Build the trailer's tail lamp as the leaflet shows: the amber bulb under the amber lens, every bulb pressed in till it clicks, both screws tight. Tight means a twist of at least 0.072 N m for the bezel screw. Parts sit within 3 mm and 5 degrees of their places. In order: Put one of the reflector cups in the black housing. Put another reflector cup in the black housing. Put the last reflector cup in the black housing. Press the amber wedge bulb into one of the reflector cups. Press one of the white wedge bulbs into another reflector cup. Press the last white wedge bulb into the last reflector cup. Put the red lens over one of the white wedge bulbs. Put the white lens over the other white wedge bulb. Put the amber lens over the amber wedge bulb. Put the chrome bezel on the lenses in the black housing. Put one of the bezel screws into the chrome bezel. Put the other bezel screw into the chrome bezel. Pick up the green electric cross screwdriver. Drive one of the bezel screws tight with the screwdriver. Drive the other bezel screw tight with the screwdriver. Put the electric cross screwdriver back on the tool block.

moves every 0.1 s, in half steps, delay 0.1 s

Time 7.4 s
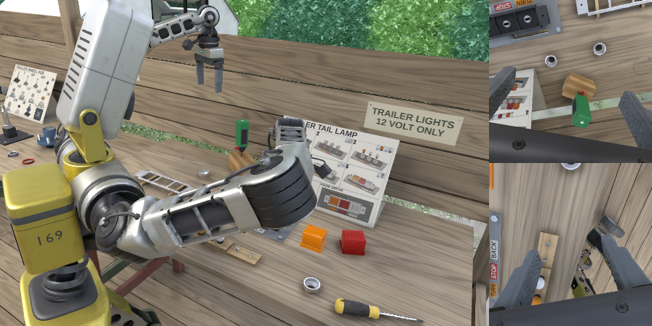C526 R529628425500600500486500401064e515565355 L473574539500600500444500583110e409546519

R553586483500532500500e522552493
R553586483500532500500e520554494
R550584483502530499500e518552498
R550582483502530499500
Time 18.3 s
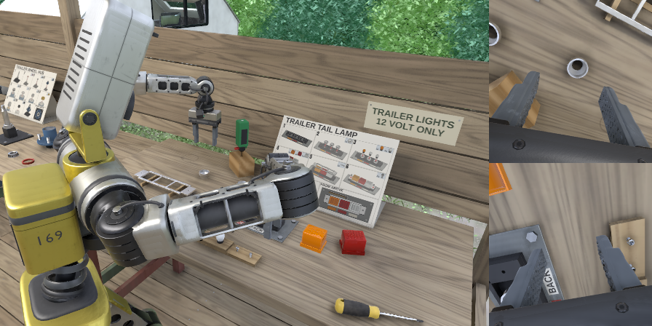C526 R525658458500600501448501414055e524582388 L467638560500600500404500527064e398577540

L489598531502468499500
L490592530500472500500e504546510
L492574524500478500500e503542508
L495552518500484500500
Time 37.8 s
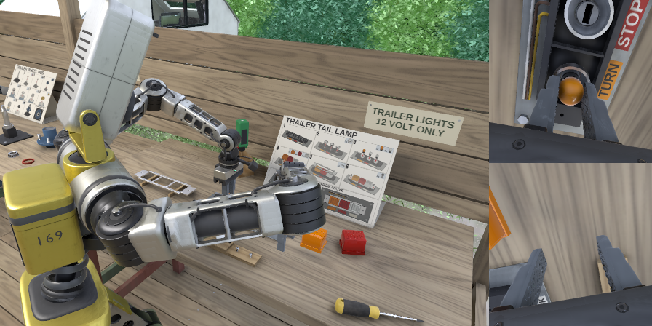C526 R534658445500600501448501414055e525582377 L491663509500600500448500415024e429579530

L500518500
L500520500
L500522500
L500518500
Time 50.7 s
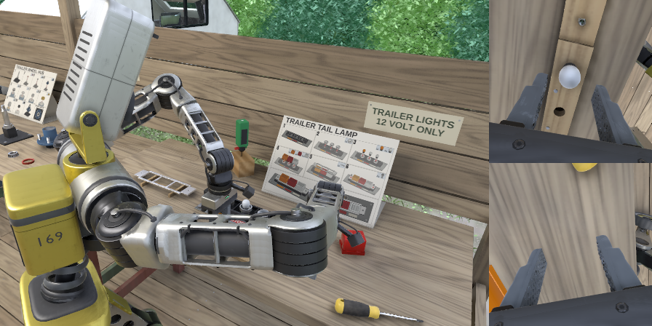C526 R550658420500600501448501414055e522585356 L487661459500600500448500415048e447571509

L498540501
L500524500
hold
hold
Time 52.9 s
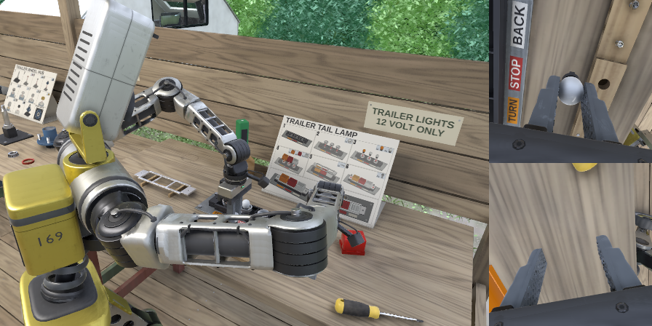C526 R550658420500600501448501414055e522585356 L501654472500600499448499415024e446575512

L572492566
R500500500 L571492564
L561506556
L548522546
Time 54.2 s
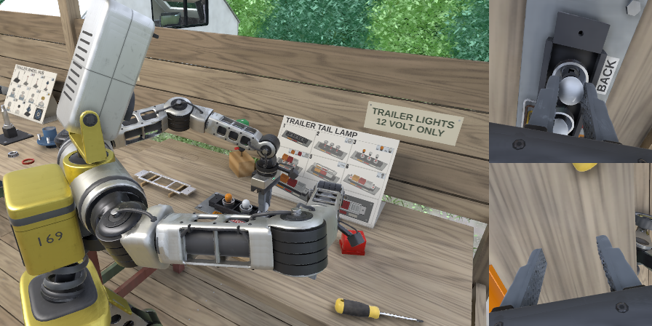C526 R550658420500600501448501414055e522585356 L521660491500600500448500415024e453587508

L500510500
L500510500
L500512500
L500512500
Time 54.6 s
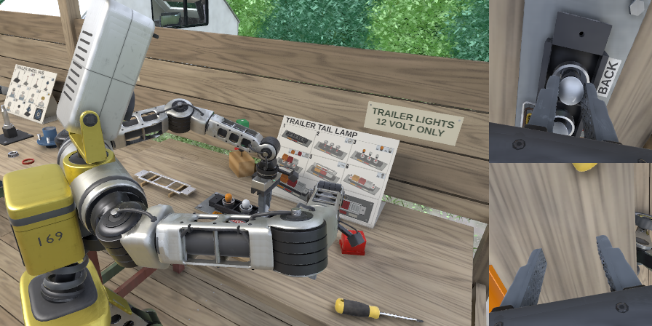C526 R550658420500600501448501414055e522585356 L521662491499600500448500415024e454589507

L500508500
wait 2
L500508500
L500514500
L498518501
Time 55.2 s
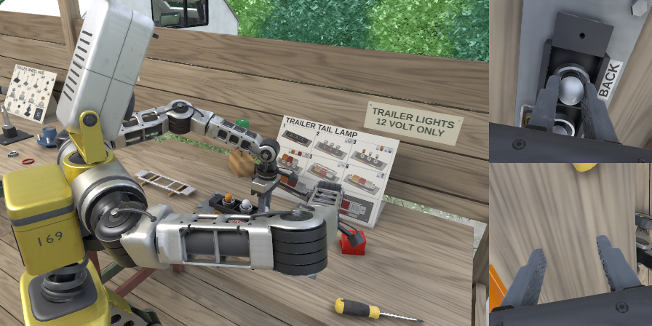C526 R550658420500600501448501414055e522585356 L521663491500600500448500415024e454589507

L498520501500500500500
hold
hold
L500512500
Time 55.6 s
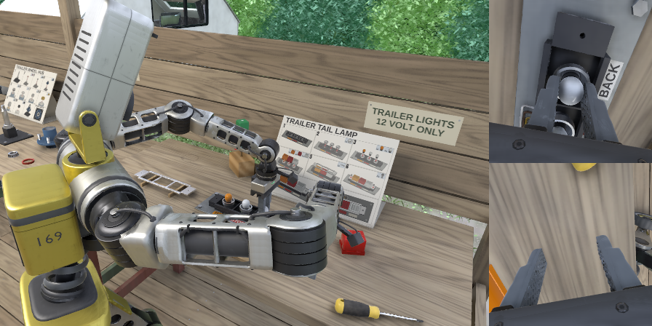C526 R550658420500600501448501414055e522585356 L521663491500600500448500415024e454589507

L500506500
L500502500
L500498500
L500496500
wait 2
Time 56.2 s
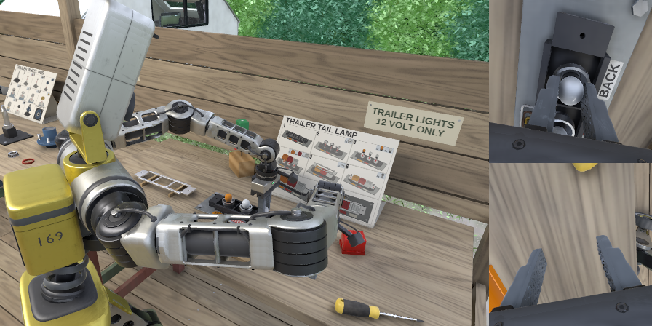C526 R550658420500600501448501414055e522585356 L521663491500600500448500415024e453589507

L500496500500500500516
hold
hold
hold
hold
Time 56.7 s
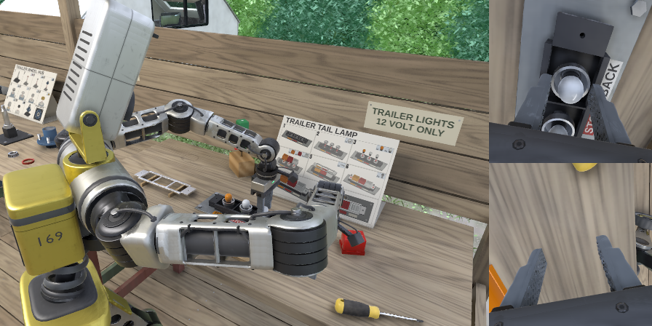C526 R550658420500600501448501414055e522585356 L521663491500600500448500415040e453589507

hold
R485500491 L499478498
R471500480 L499456498
R458500470 L500446500
R451500467 L500454500
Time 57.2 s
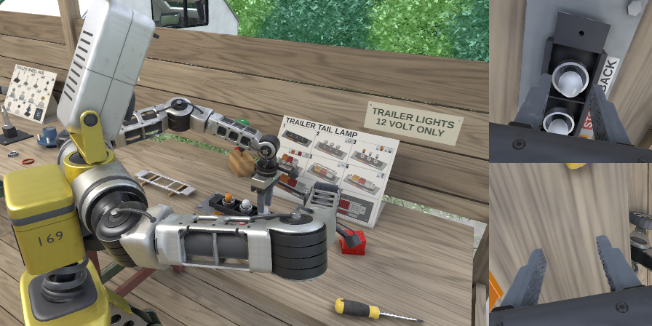C526 R546658418500600501448501414055e521585351 L521657491500600500448500415040e453585508

R456500471 L499472503
R468500480 L500490500
R484500489
hold
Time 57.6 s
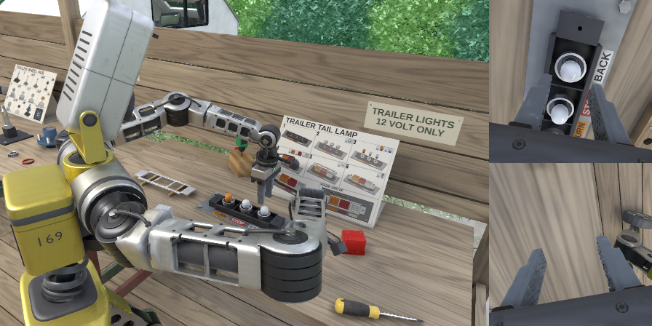C526 R538658412500600501448501414055e518586344 L521652491500600500448500415040e452583508

hold
hold
B501500505
B504500519
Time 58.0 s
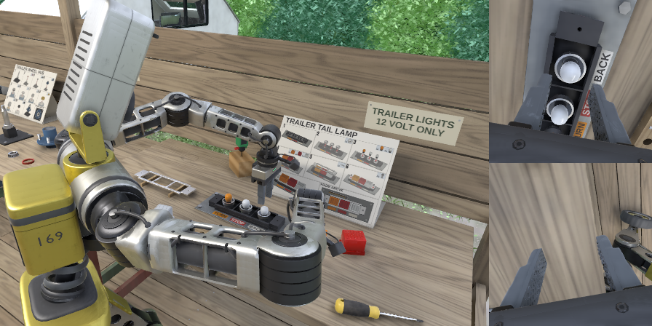C526 R538658413500600501449501414055e518586345 L521652491500600500448500414040e452583508

L499500503 B508500537
R500500504 B511500552
L498500504 B512501558
L498500501 B511501555
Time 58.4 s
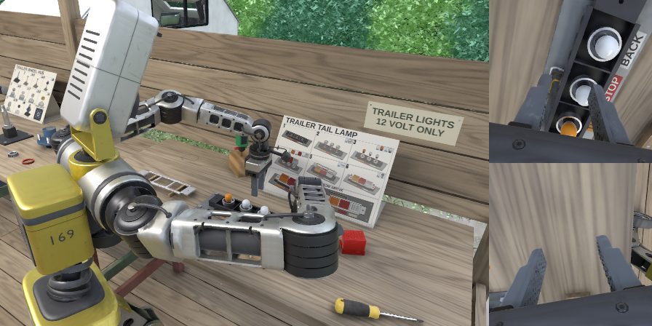C526 R541658433500600501461501408055e530586363 L513652508500600500460500408040e442583515

B509501543
B505500525
R501500497 L502500496
R500500496
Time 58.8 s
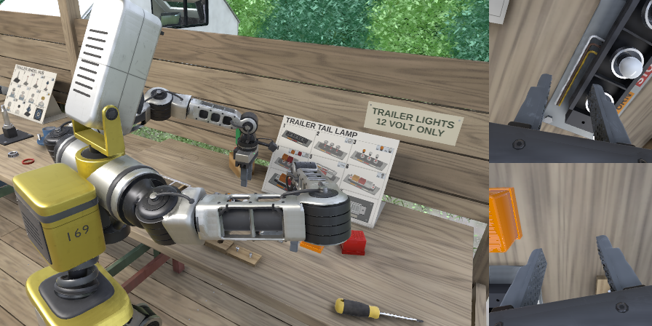C526 R541658446500600500469500405055e537586375 L506652519500600500469500405040e435583519

hold
hold
hold
R517496504500498500522 L483500515
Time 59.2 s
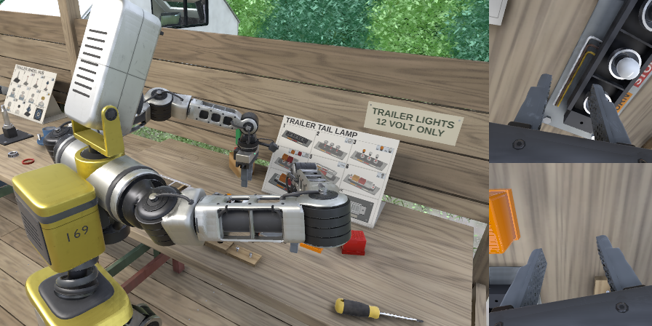C526 R540658445500600501469501405055e536586374 L507652518500600500468500405040e436583519

R535492511500494500500 L463500535
R558494520500490500500 L443500557
R575496526500488500500 L431500567
R586498529500488500500 L423500572
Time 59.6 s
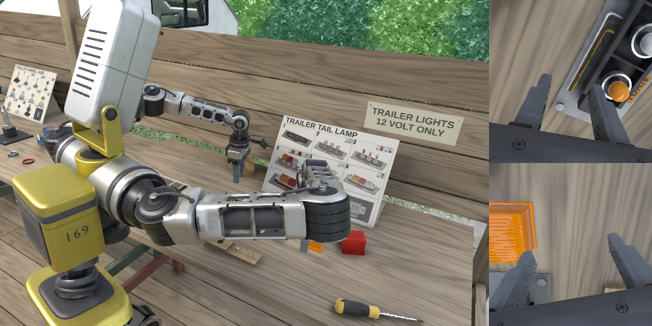C526 R552657448500600500475500403077e537586379 L496652528500600500468500405040e425581527

R589498529500486500500 L421500573
R589498529500486500500 L423500572
R589498529499486498500 L429502568
R586498529499486498500 L442502555e450494517
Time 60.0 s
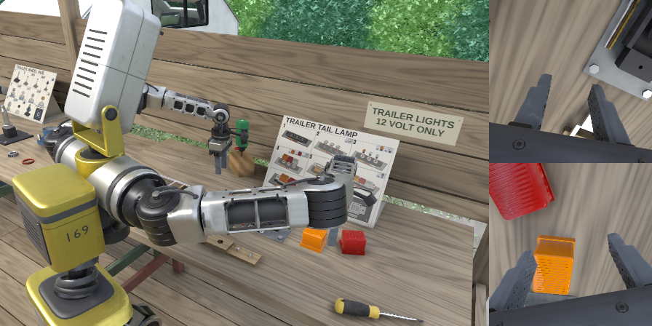C526 R571656455499600500484500401077e539588392 L480652544500600500468500405040e409581535

R581498527502488499500 L458500538
R565498521502490499500 L479498520
R545500515 L493500507
R524500508499496498500
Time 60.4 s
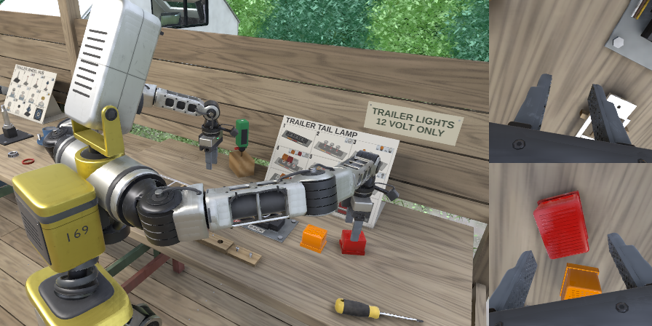C526 R585656459499600500492500400077e538592405 L474652549500600500468500405040e405580537

hold
hold
hold
R500524500
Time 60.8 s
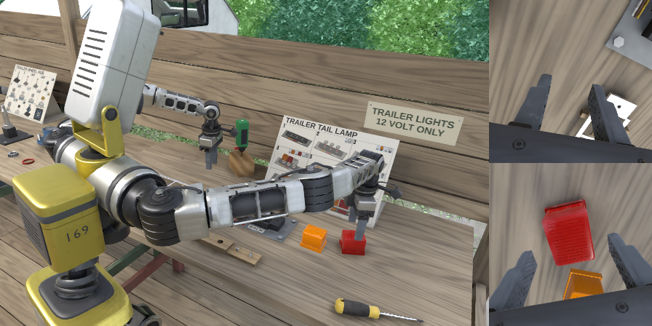C526 R586656460499600500493500400077e537592407 L474652549500600500468500405040e405580537

R500548500
R501558502
R501550502
R501530502
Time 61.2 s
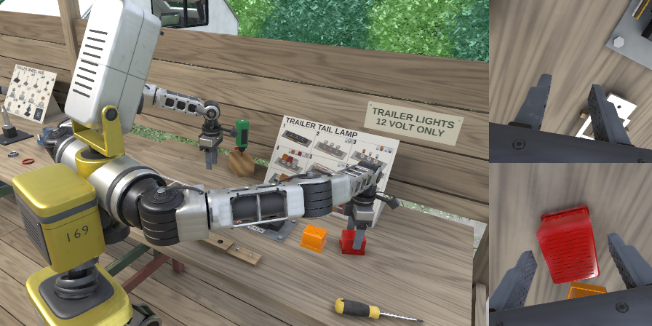C526 R586666460499600500492500400077e537597408 L474652549500600500468500405040e405580537

R500510500
hold
R500500500500500500460
R500500500500500500460
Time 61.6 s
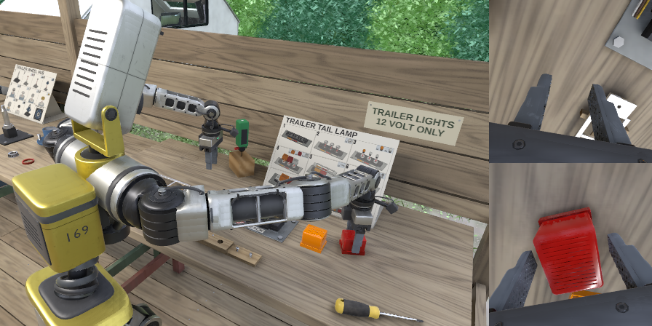C526 R586668460500600500493500400068e537598409 L474652549500600500468500405040e405580537

R500500500500500500460
R502500499500500500490
R500500500500500500490
R498500501500500500490
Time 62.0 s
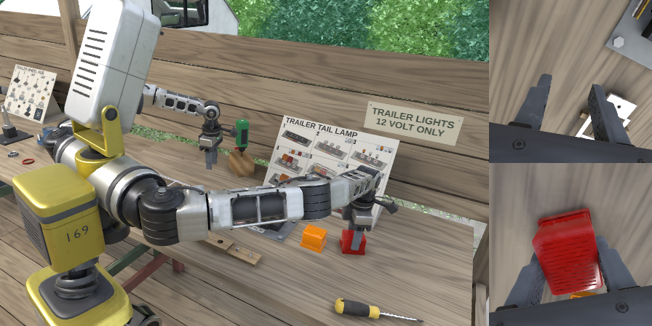C526 R586668460499600500493500400050e537598409 L474652549500600500468500405040e405580537

hold
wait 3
R500474500500502500500
R495448503500506500500e499466491
R477424512503510501500e501450483
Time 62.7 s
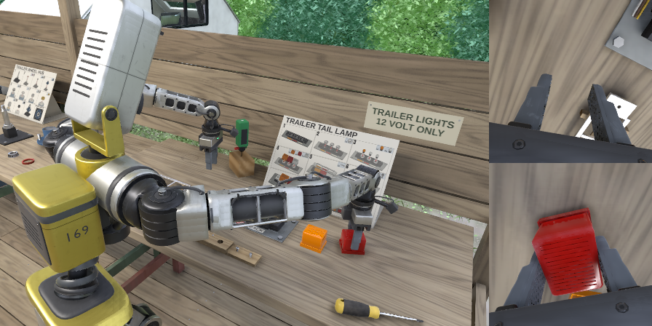C526 R586664460500600500491500400050e537595408 L474652549500600500468500405040e405580537

R454420521504512502500
R430434532502514503500
R413456543502514503500
R405472548501514502500
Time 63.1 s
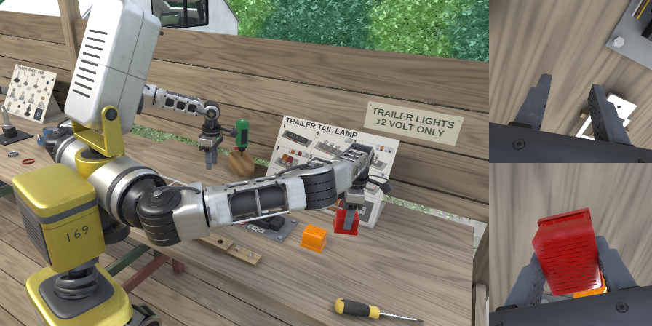C526 R574650465499600502482502402050e537585403 L474652549500600500468500405040e405580537

R401478550503516501500
R399480549504516502500
R400480548504516502500e492476517
R401480550504514502500e488472526
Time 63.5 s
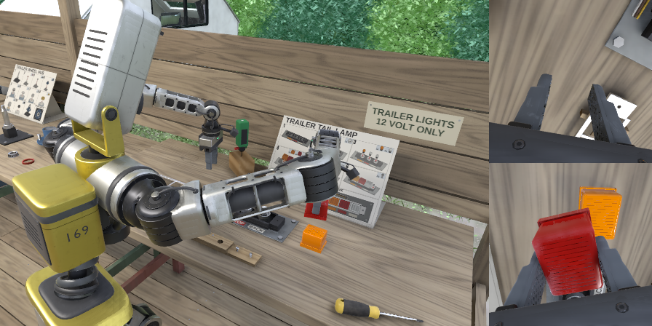C526 R553645476499600504471504404050e536580404 L474652549500600500468500405040e405580537

R401480550504514502500
R400480548502514503500
R400480548502516503500
R400480548503516501500
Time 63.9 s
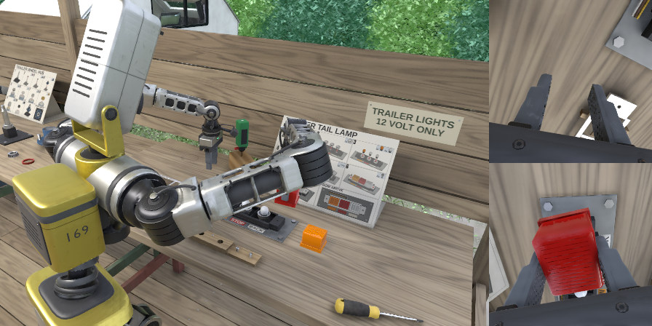C526 R532640486498600507461505408050e533576412 L474652549500600500468500405040e405580537

R401480550503514501500e473474548
R405482548504514502500e470474550
R413494543504514502500
R443522529503510501500
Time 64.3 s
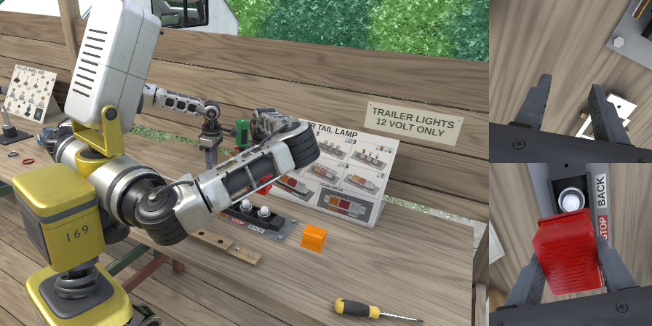C526 R512637496498600509451507413050e526571423 L474652549500600500468500405040e405580537

R470548516
R492558505
R498550501
R500528500
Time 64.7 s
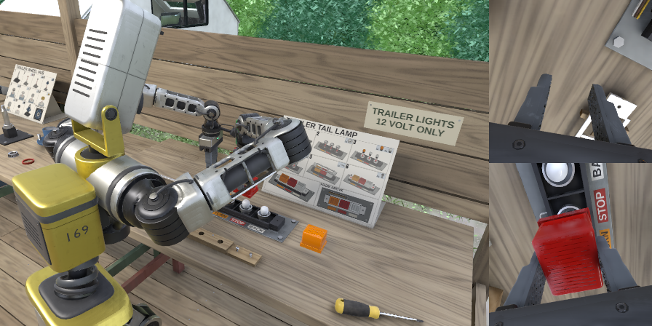C526 R506646499498600510448507415050e526575427 L474652549500600500468500405040e405580537

hold
hold
hold
R504518500500502500500
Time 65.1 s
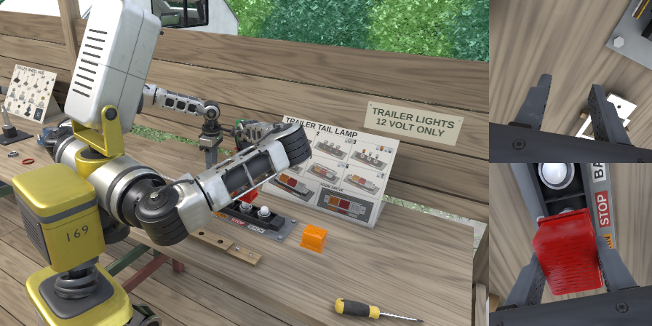C526 R505648499498599510448507415050e526576427 L474652549500600500468500405040e405580537

R506536501497502499500
R504542500
R500536500500500500500
R500522500 L500500500
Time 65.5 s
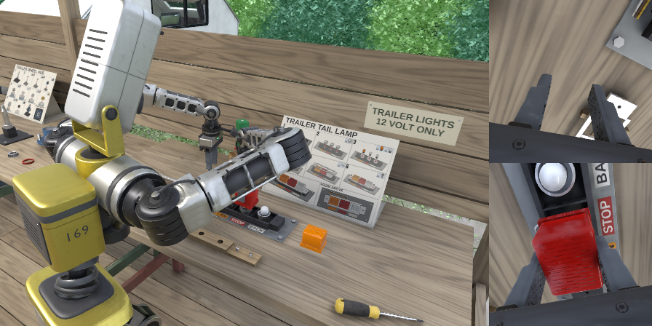C526 R506656499498600509447507415050e527580429 L474652549500600500468500405040e405580537

hold
R500500500
hold
hold
R500504500
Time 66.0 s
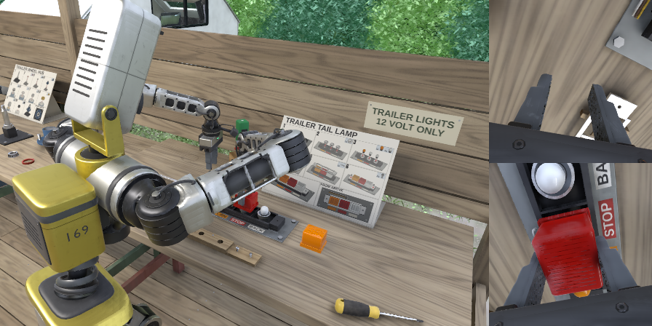C526 R506657499498600509447507415050e527580429 L474652549500600500468500405040e405580537

R500508500
R498512501
R499512503
R499510503
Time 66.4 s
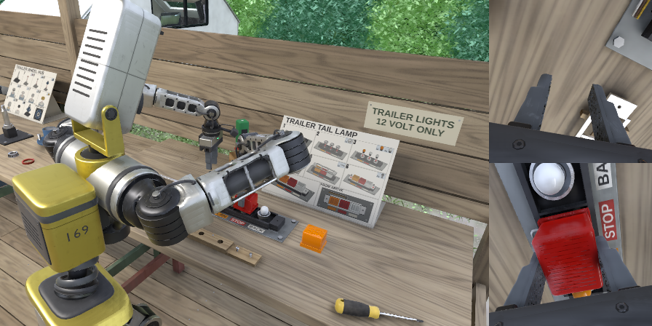C526 R506659500498600509447507415050e527581429 L474652549500600500468500405040e405580537

R499510503
R499512498
R499512494
R499512491496500500500
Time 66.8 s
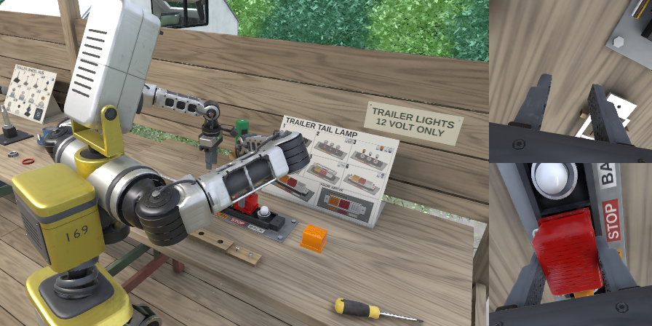C526 R506660500499599511448509415050e527581429 L474652549500600500468500405040e405580537

R500514493491500501500
R499516494484500501500
R499518494484500501500
R499520494484500501500
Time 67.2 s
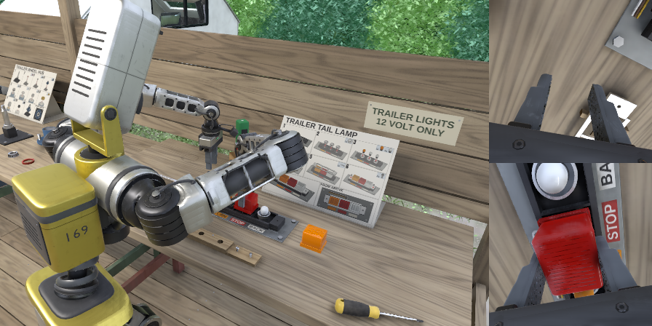C526 R506660500500600505448505415050e525582432 L474652549500600500468500405040e405580537

R501500502500500500500
R502502499
hold
hold
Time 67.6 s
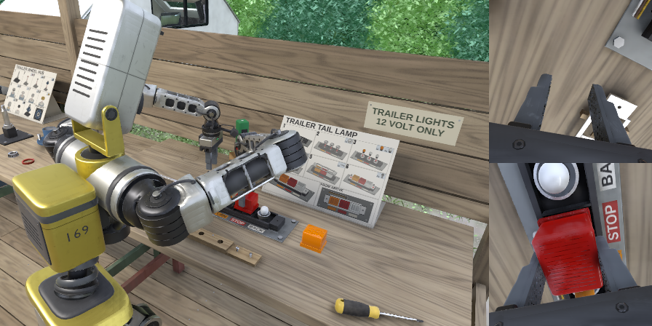C526 R507659500501600506448505415050e525582432 L474652549500600500468500405040e405580537

hold
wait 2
R499498498501500502500
R497492499502500503500
R497488499502500503500
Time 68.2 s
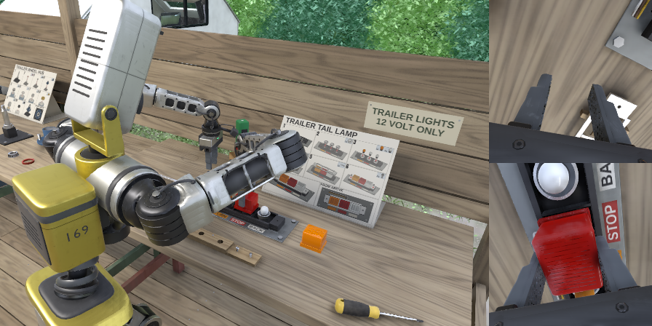C526 R507659500500600506448505415050e526581431 L474652549500600500468500405040e405580537

R498488497504500502500
R498490497504500502500
R499498498
R500506500
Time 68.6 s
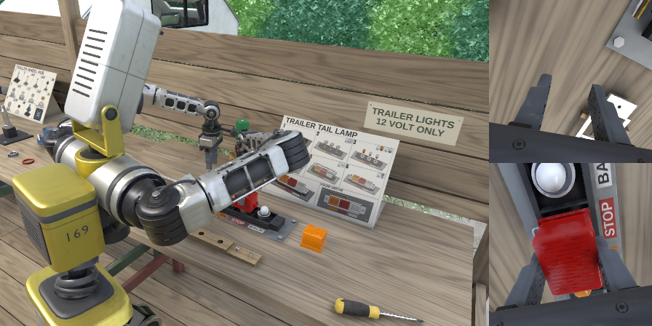C526 R506657500498600509447506415050e527581429 L474652549500600500468500405040e405580537

R501512502
R499512503
R499510503
R501510502
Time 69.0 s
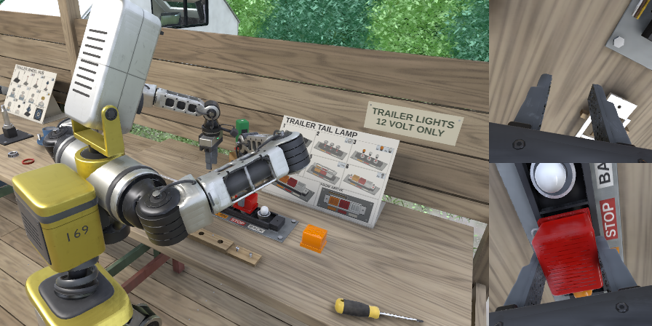C526 R506659500498600508448506415050e526582430 L474652549500600500468500405040e405580537

R501510502
R501506497
R501502494497500499500
R502502496494500499500
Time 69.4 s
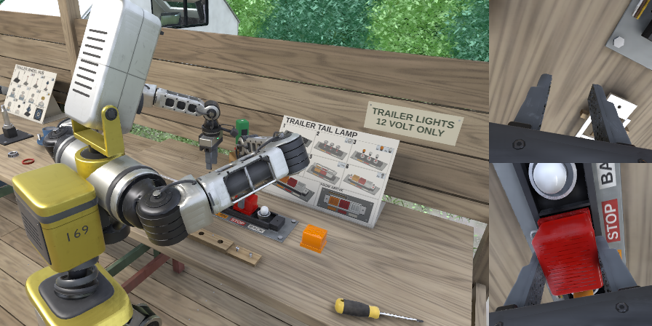C526 R506661500498600508448506415050e527583430 L474652549500600500468500405040e405580537

R500504500490500499500
R500506500487500499500
R498506501489500497500
R498508501
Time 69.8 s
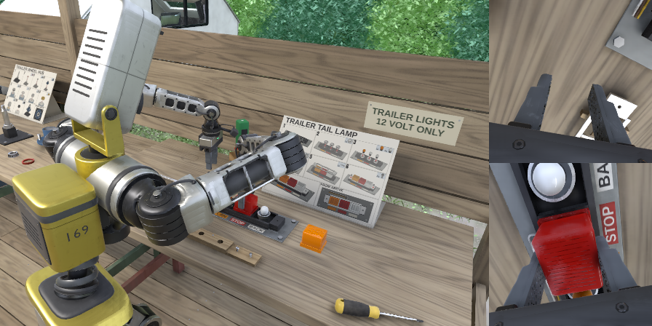C526 R506662500499600501448500415050e524584434 L474652549500600500468500405040e405580537

R499510503497500499500
R499512503
R499510503
R500508500
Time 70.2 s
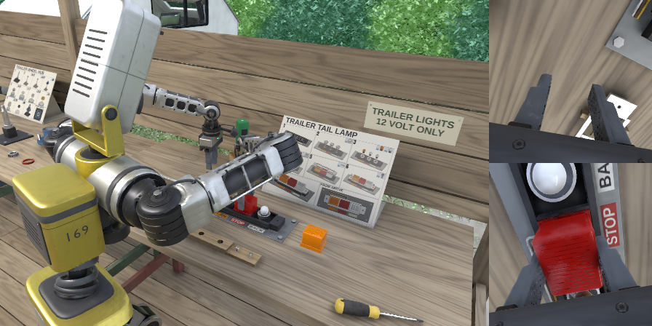C526 R506664500500600499448499415050e524585435 L474652549500600500468500405040e405580537

hold
R500504500
hold
R500500500500500500500
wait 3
